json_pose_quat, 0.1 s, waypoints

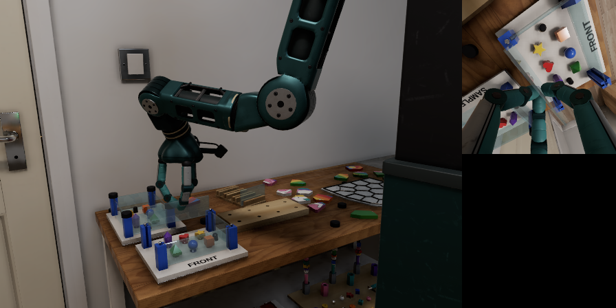R 395 139 100, -6 13 -99, -32 93 14, 1, tips 0 -8 150, 10 6 152, -6 3 150. Base. Camera -283 516 381, 77 -60 -22, -62 -78 -3
{"arm": {"position": [0.395, 0.139, 0.100], "rotation": [0.021, 0.166, -0.983, -0.070], "gripper": 0.001, "thumb": [0.000, -0.008, 0.150], "index": [0.010, 0.006, 0.152], "middle": [-0.006, 0.003, 0.150]}, "base": [0.000, 0.000, 0.000]}

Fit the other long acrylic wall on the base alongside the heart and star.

{"arm": {"position": [0.395, 0.140, 0.098], "gripper": 0.000, "thumb": [0.000, -0.004, 0.147], "index": [-0.004, -0.002, 0.144], "middle": [0.003, -0.002, 0.144]}}
